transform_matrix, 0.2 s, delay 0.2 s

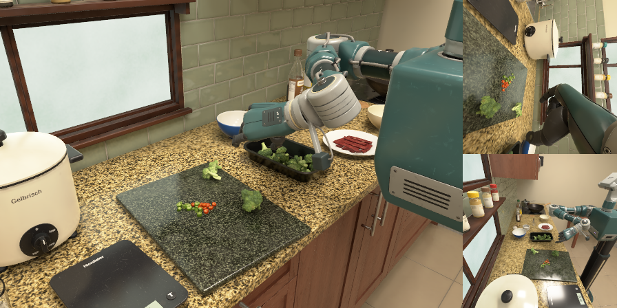R 392 53 193, 55 -44 -71, 67 73 7, 45, tips 15 5 125, 15 88 126, 6 43 74, -10 40 66, -21 39 60. Camera -75 606 542, 62 -64 -46, -71 -70 1
matrix: -0.488 0.674 0.554 0.392 0.519 0.735 -0.436 0.053 -0.701 0.075 -0.709 0.193; gripper: 0.045; thumb: 0.015 0.005 0.125; index: 0.015 0.088 0.126; middle: 0.006 0.043 0.074; ring: -0.010 0.040 0.066; little: -0.021 0.039 0.060

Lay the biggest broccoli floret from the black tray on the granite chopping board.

done
